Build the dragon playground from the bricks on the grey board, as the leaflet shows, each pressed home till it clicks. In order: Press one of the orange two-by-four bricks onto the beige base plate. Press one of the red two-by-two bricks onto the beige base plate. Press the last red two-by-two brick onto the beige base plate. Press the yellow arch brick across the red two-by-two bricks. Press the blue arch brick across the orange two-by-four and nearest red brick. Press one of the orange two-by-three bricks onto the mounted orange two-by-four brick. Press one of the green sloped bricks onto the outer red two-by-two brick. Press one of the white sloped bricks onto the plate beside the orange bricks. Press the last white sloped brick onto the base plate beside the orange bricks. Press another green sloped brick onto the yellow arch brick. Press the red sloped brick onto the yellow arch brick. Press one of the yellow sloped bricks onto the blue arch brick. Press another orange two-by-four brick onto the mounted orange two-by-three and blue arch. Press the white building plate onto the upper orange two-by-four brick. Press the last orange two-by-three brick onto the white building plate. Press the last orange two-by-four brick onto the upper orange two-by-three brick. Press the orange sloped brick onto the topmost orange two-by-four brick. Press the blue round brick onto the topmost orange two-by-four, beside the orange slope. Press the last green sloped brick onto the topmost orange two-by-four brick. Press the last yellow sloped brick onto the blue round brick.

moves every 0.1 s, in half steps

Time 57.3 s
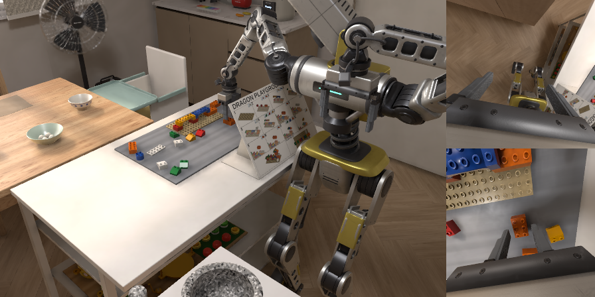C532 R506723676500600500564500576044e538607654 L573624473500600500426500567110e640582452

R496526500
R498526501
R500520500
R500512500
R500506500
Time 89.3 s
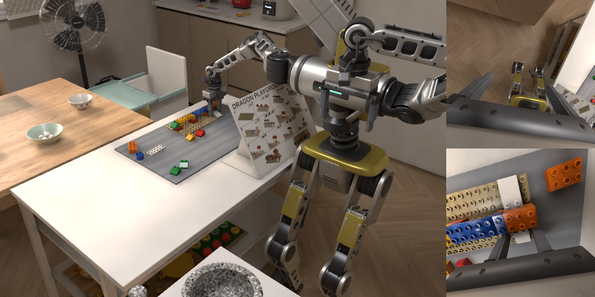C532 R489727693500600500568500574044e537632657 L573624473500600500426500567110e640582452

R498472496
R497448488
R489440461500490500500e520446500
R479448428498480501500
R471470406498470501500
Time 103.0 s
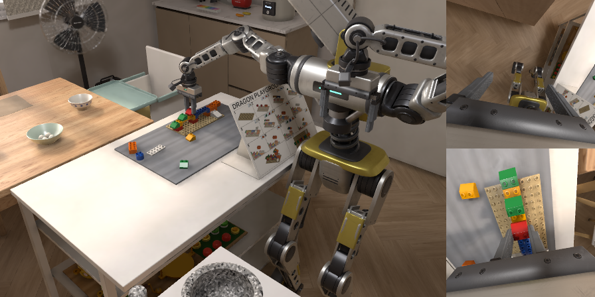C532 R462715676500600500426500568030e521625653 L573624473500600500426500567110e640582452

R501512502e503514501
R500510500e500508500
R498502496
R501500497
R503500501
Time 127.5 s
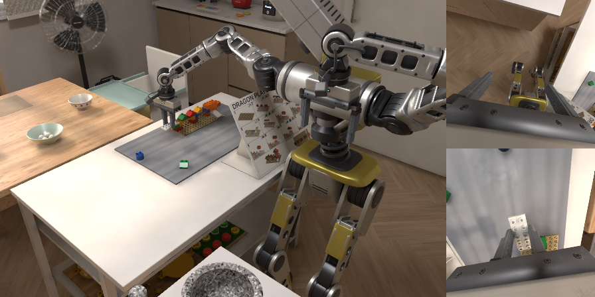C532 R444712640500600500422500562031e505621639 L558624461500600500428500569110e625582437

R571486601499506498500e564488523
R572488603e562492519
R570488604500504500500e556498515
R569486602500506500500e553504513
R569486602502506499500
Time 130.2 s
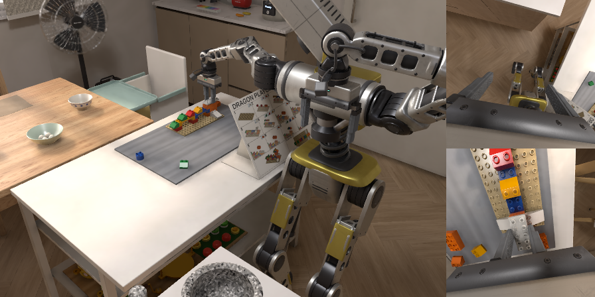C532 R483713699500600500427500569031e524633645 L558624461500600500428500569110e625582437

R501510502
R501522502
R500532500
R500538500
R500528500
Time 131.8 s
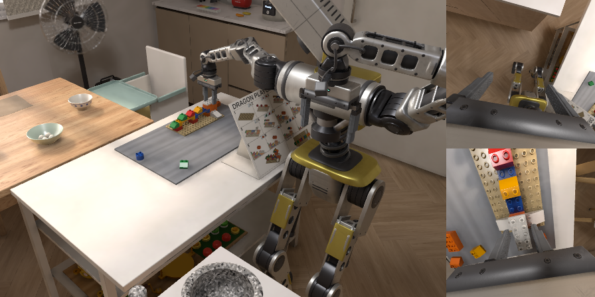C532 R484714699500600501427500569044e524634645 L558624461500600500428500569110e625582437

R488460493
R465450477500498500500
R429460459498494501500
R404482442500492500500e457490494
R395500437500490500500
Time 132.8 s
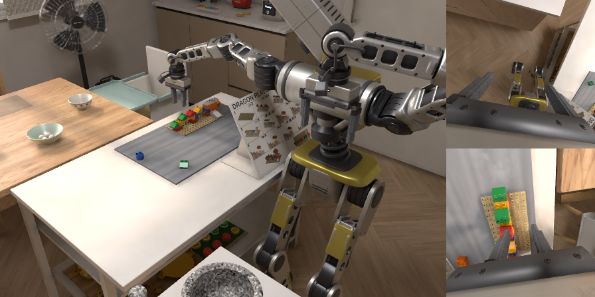C532 R449707678500600500421500561044e505629639 L558624461500600500428500569110e625582437

R488502493
hold
hold
hold
B497500500
B488500500
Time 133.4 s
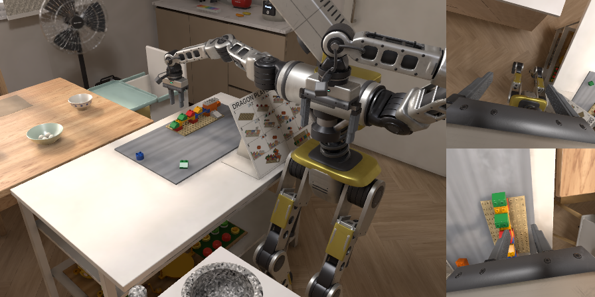C532 R447707677500600500420500560044e504629639 L558624461500600500428500569110e625582438

B475500501
B462500501
B451500501
B443500501
B439500501
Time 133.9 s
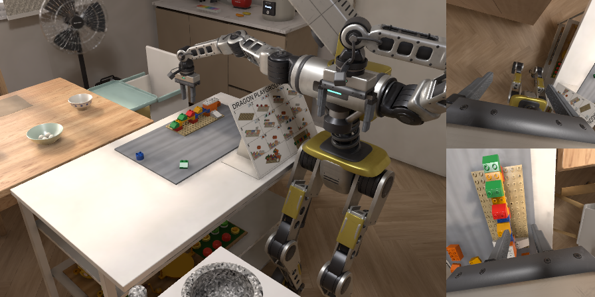C532 R462707692500600500420500560044e519629654 L573624476500600501427500569110e640582453

B437500501
B438500501
B442500501
B450500501
B459500501
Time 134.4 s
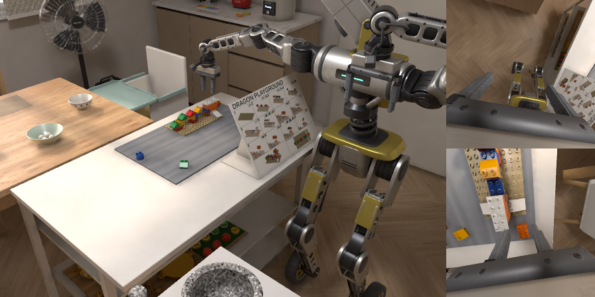C532 R483707715500600500420500560044e540629678 L596624500500600500427500568110e663582477

B470500500
B483500500
R499500498500500500500
hold
hold
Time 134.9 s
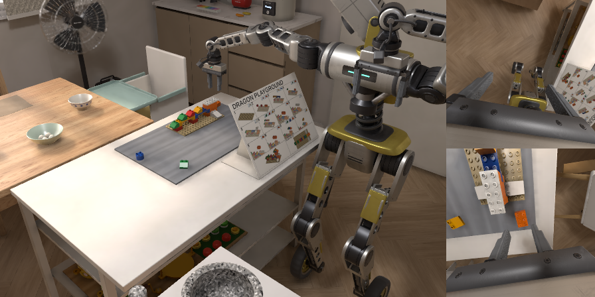C532 R489707721500600500420500560044e546629684 L601624506500600500427500568110e669582483

hold
hold
hold
R501526502
R503554505
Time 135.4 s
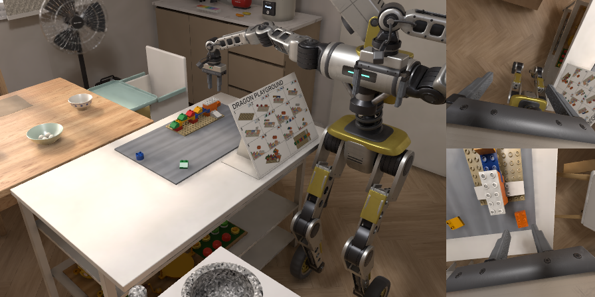C532 R489709721500600500420500560044e546631683 L602624506500600500427500568110e668582483

R501566506
R501562506
R499544503e487544486
R499530503e490536489
R501528502e490534489
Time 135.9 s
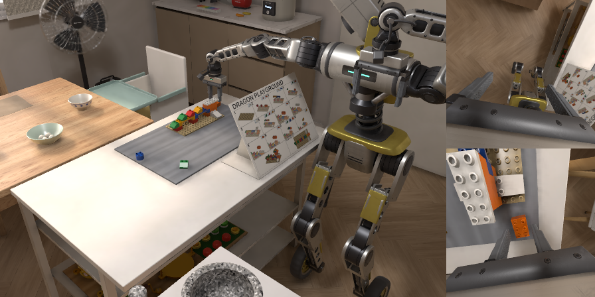C532 R489723723500600500420500560044e541642680 L602624506500600500427500568110e669582483

R500530500e491534486
R500526500e493528486
R500516500500502500500e493520490
R500508500
R500502500
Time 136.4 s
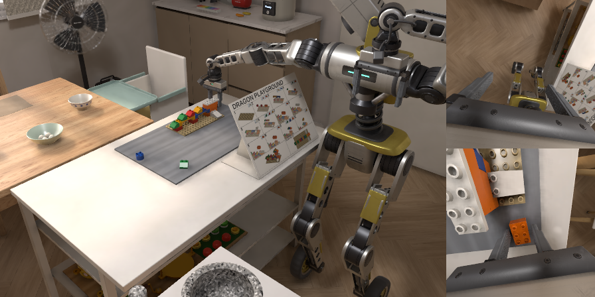C532 R489728722500600500420500560044e539649677 L602624506500600500427500568110e669582483

hold
hold
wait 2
R499500498
hold
R497500499
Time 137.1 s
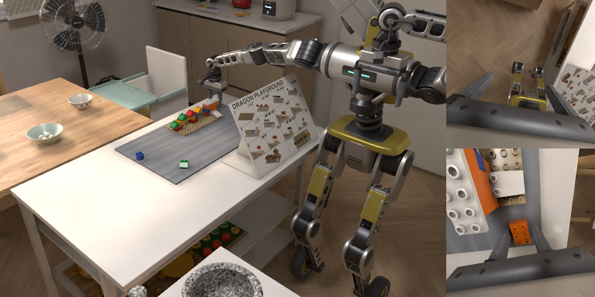C532 R489728722500600500420500560044e539648677 L602624506500600500427500568110e668582483

hold
hold
hold
R502500499500500500460
R500500500500500500460
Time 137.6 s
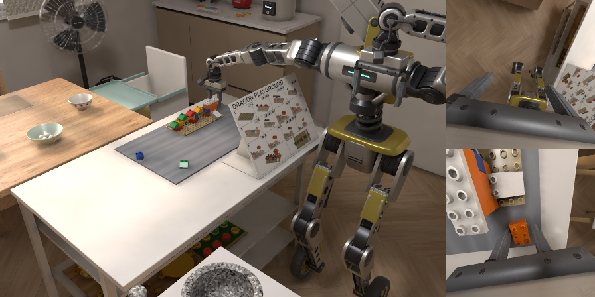C532 R489728722500600500420500560031e539649677 L602624506500600500427500568110e668582483

R500500500500500500469
hold
R501488502
R501462502
R501436497e537452531
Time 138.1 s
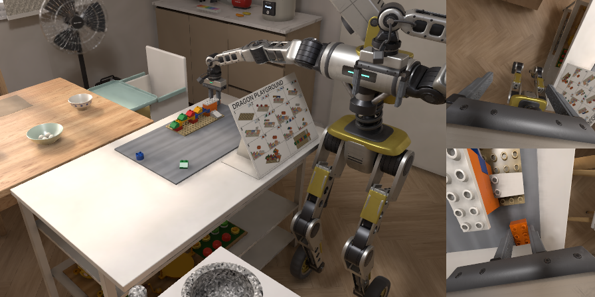C532 R489725723500600500420500560030e541645679 L601624506500600500427500568110e668582483

R500420496
R496410486
R490410465500504500500
R484426443500510500500
R479468422499512498500
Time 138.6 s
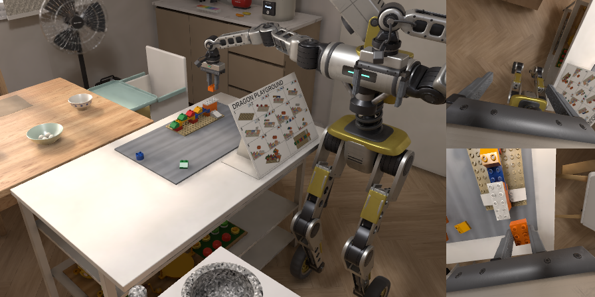C532 R487702715500600501422499563030e550630686 L602624506500600500427500568110e668582483

R474506413499512498500
R475524423498508501500e493504499
R483526444498506501500e493510499
R490526465
R495524480
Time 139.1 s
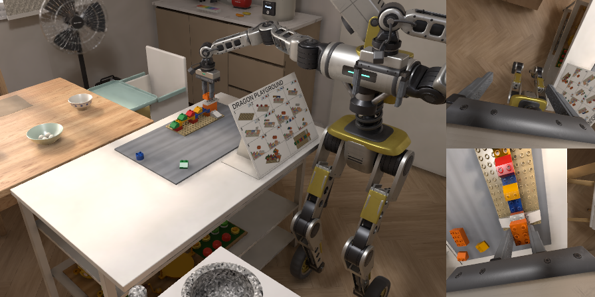C532 R482707698500600500427500568030e549629685 L602624506500600500427500568110e668582483

R498514492
hold
hold
R500504500
R498510501500502500500
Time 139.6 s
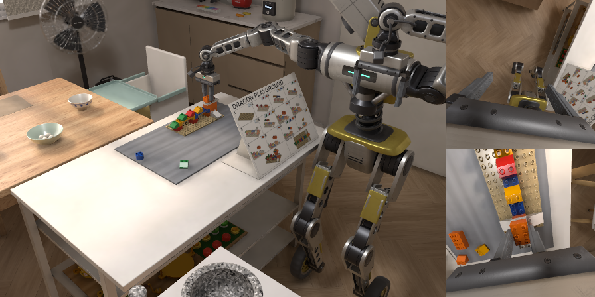C532 R482709697500600500427500568030e548630685 L602624506500600500427500568110e669582483

R497508499
hold
R502502499
hold
R501502502
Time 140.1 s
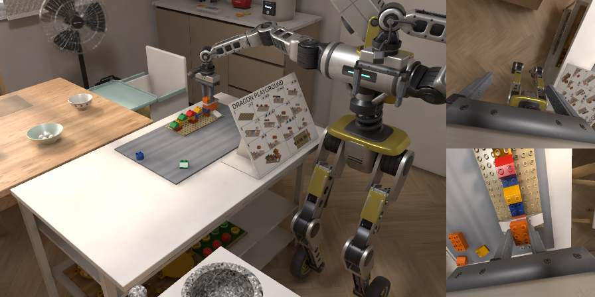C532 R481710697500600500428500569030e548630685 L602624506500600500427500568110e669582483

R500502504
R499502503
R500506500
R499514498
R500524500
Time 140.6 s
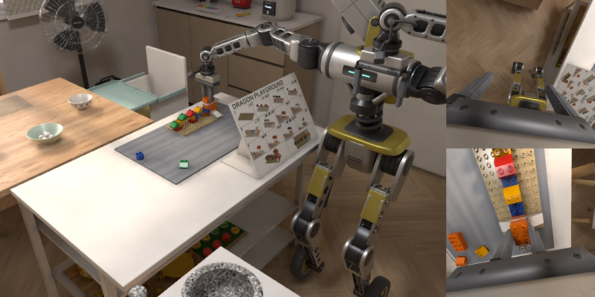C532 R481710697500600500428500569030e548630684 L602624506500600500427500568110e668582483

R500530500
R500530500
R500518500
R500504500
R500500500
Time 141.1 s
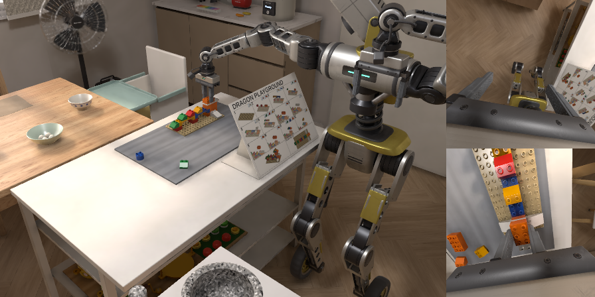C532 R481711697500600500428500569030e548630684 L602624506500600500427500568110e669582483

hold
hold
hold
R500500500500500500514
hold
hold
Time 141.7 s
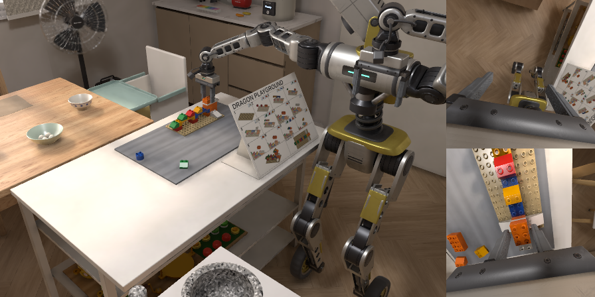C532 R481711697500600500428500569044e548630684 L602624506500600500427500568110e669582483

hold
R502496499
R503474496
R509454491e527488510
R536456472e551484518
R562476453500504500500
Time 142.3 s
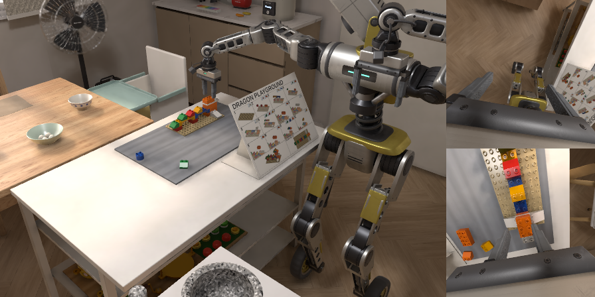C532 R485703694500600500428500569044e554627687 L601624506500600500427500568110e668582483

R577506442500506500500
R583532437500506500500e566488513
R584546434499508498500e553494508
R582548435499508498500e545494506
R581548438499508498500e542494505
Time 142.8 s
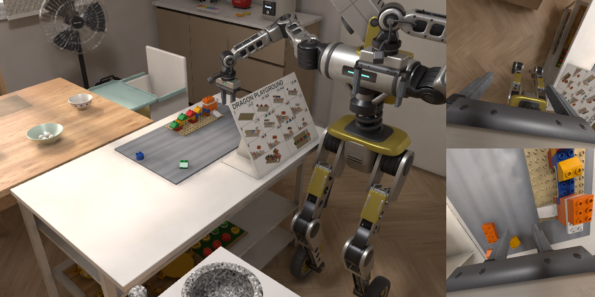C532 R507711677500600501432499574044e570623690 L602624506500600500427500568110e668582483

R577546442498506501500e520484500
R565540450498504501500e496466495
R551530458499504498500e481464493
R538524469e482476495
R527516478500502500500e488482497
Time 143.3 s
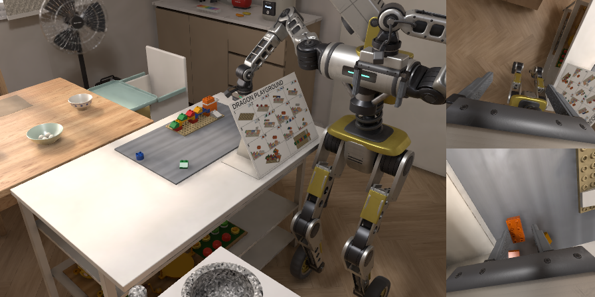C532 R523721665500600500435500576044e570617689 L602624506500600500427500568110e668583483

R516508488e492490497
hold
hold
hold
hold
hold
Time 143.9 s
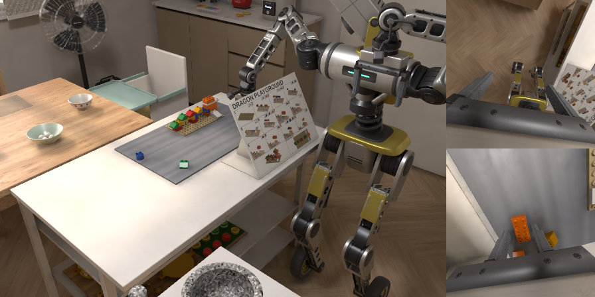C532 R525722663500600500436500577044e569615689 L602624506500600500427500568110e669582483

R501512502
R501522502
R500526500
R500526500
R500520500
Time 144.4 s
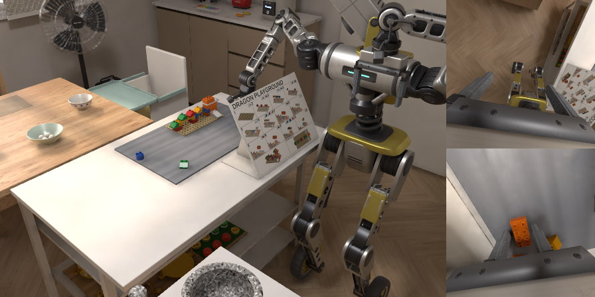C532 R525727664500600500436500577044e566618689 L602624506500600500427500568110e668582483

R500512500
R500506500
hold
hold
hold
R500500500500500500460
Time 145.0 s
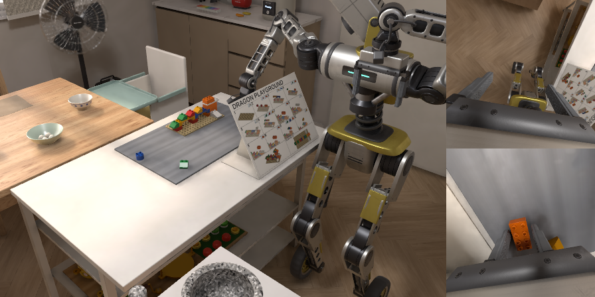C532 R525729664500600500436500577044e565619689 L602624506500600500427500568110e668582483

R500500500500500500460
R500500500500500500461
hold
R494488505
R481470516
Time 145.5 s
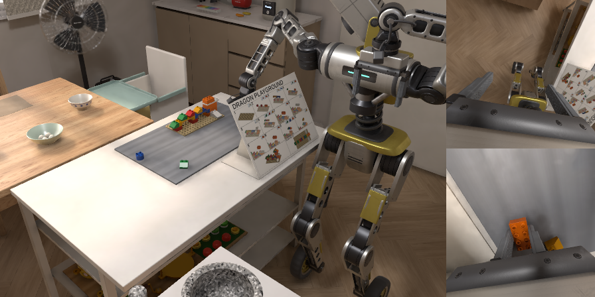C532 R525728664500600500436500577030e565618689 L602624506500600500427500568110e668582483

R463456529500498500500e513486500
R445450543500496500500e509492500
R431448555500494500500e497498499
R424448560500492500500e488504499
R421448562500492500500e477510498
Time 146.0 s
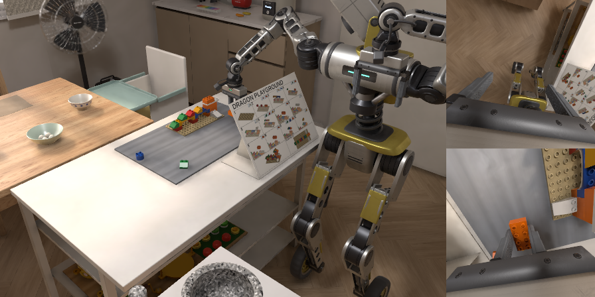C532 R509714676500600500433500574030e566616689 L602624506500600500427500568110e669582483

R420448564500492500500
R421450562500492500500
R422454561500494500500
R429464555501494502500
R441478548e455520488
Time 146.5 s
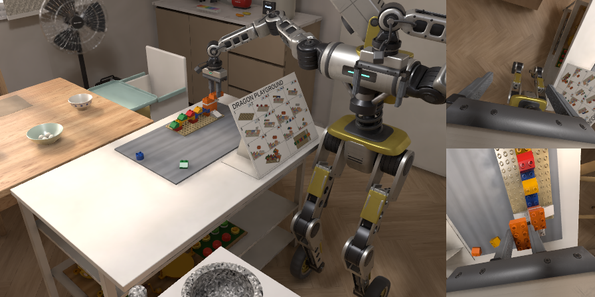C532 R488702692500600499428501569030e555619686 L602624506500600500427500568110e669582483

R457498536e460526490
R476518520
R489522510
R497512504
hold
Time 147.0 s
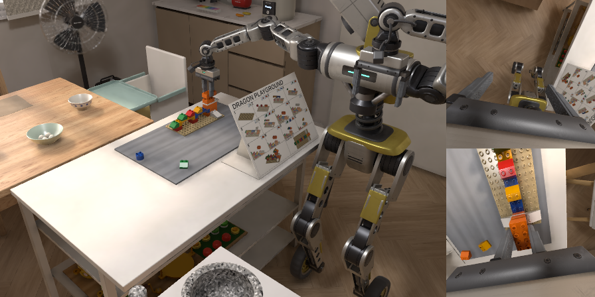C532 R482704697500600500428500569030e548624684 L602624506500600500427500568110e669582483

hold
hold
R500506500
R500510500
R501508502
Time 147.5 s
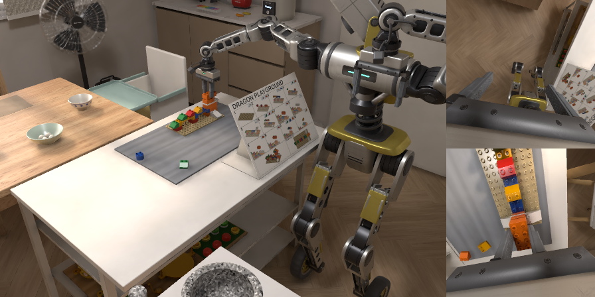C532 R482705698500600500428500569030e548624684 L602624506500600500427500568110e669582483

R501504502500498500500
hold
R497502499
hold
R500502496
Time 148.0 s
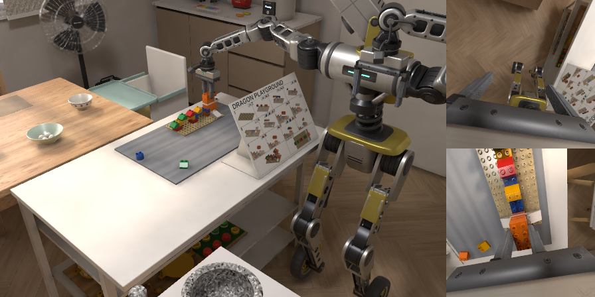C532 R482705698500600500427500569030e548624684 L602624506500600500427500568110e668582483

R501502497500500500500
R500504500
R499514503
R501524502
R501530502
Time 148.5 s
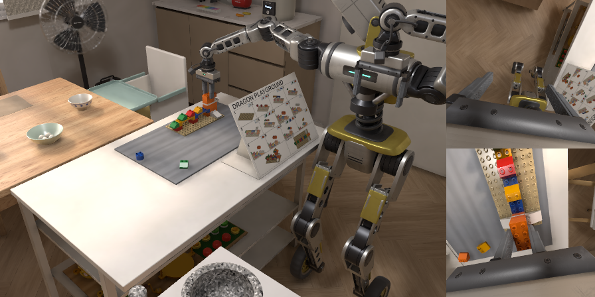C532 R482706697500600500427500569030e547624684 L602624506500600501427500568110e669582483

R501528502
R501516502
R501502502
R501500502
hold
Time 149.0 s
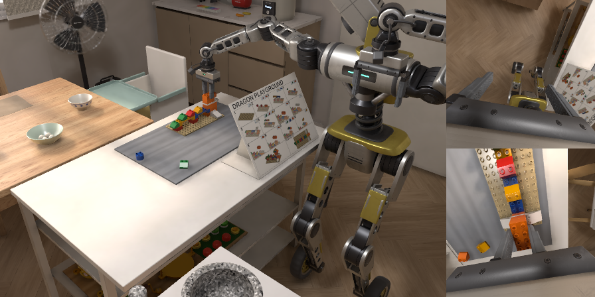C532 R482706698500600500427500569030e548624684 L602624506500600500427500568110e668582483

hold
hold
R499500498500500500514
hold
hold
hold
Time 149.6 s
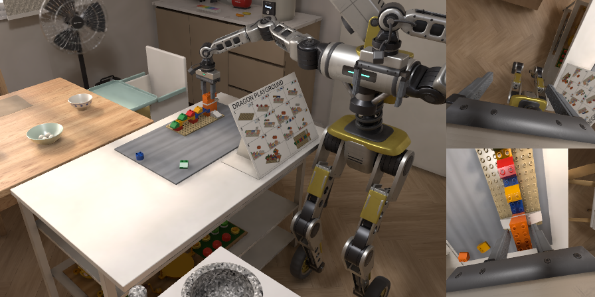C532 R482706697500600500427500569044e548624684 L602624506500600500427500568110e669582483

R501494502
R504472500
R514450496
R545456483500504500500e552474517
R579478472500508500500e581470522
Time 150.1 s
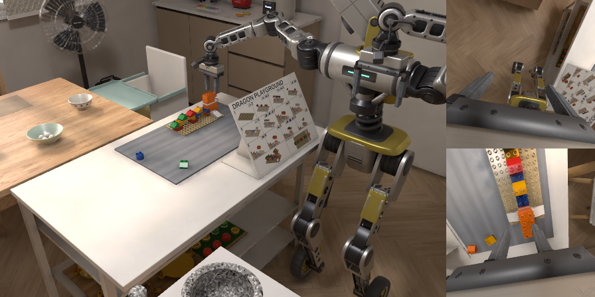C532 R489698695500600500429500570044e554620686 L601624506500600500427500568110e668582483

R598506465500510500500e588472518
R604532462500512500500e583480512
R606546462499514498500
R604548462499516498500
R603548461498516501500e540454490
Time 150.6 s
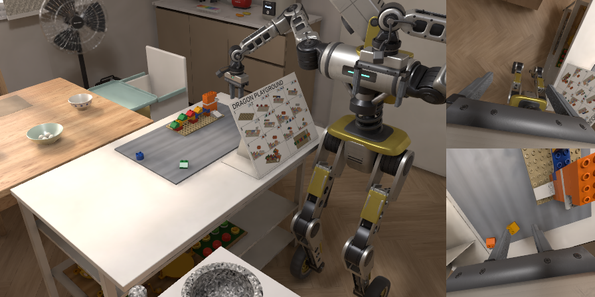C532 R517707685500600501438499578044e575613689 L602624506500600500427500568110e668582483

R603548461498516501500e504430480
R600546464499516498500e476428476
R595544467499514498500e455442475
R581538471500510500500e442460476
R564530477500508500500e448478483
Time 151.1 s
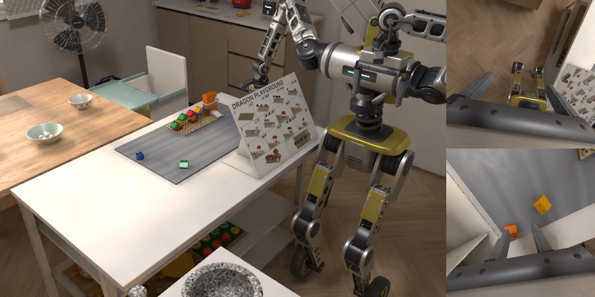C532 R542719676500600501448500585044e569597683 L602624506500600500427500568110e668582483

R549522482e470496492
R535518486498504501500e492506502
R518510492
hold
hold
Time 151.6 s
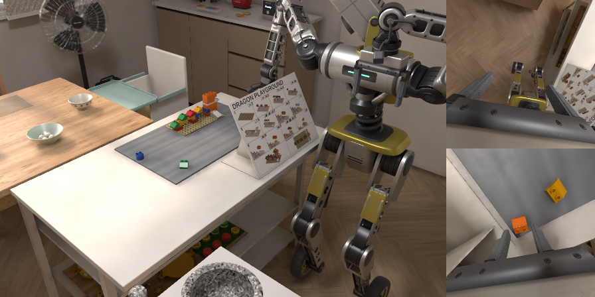C532 R548722674500600500450500587044e566597683 L602624506500600500427500568110e669582483

R500510500502492499500
R500520500502488499500
R500526500500492500500
R500526500
R500520500
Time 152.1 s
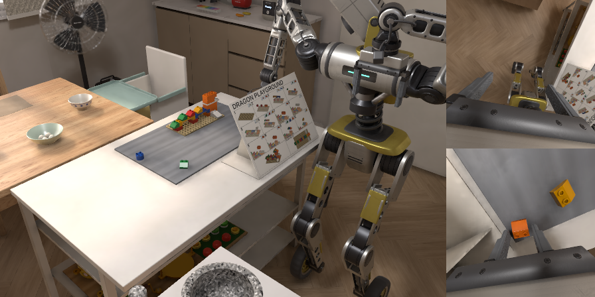C532 R548727674500600500445500584044e566603685 L602624506500600500427500568110e669582483

R500512500
hold
hold
hold
R500500500500500500460
R500500500500500500460
